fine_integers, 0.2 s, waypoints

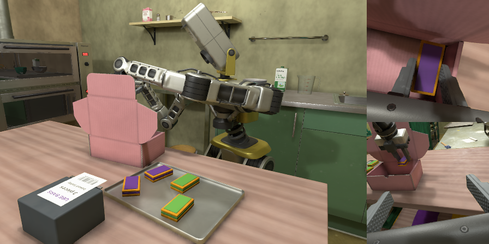R 324 -385 1027, 78 61 -15, 62 -78 7, 110. L 518 -94 964, 36 18 -91, 43 -90 0, 35. Base. Camera 854 703 1201, -62 -74 -27, -77 64 1
32387,-38550,102706,-19903,-7723,-17517,11000,51804,-9355,96401,-29087,-6636,-6146,3498,0,0,0

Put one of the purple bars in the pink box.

32391,-38546,102701,-19904,-7722,-17515,11000,51786,-9494,93301,-29091,-6636,-6146,3410,7,2,-4
